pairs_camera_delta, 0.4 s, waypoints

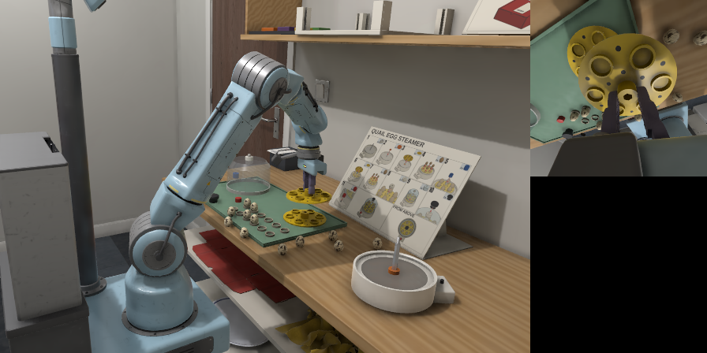R 122 31 1236, -1 97 26, 35 24 -91, 24. Base. Camera 514, 4 -95 -30

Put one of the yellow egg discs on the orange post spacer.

position x=+65 y=+15 z=-134 rotation rx=+0.7 ry=+8.5 rz=+3.2 grip=-8
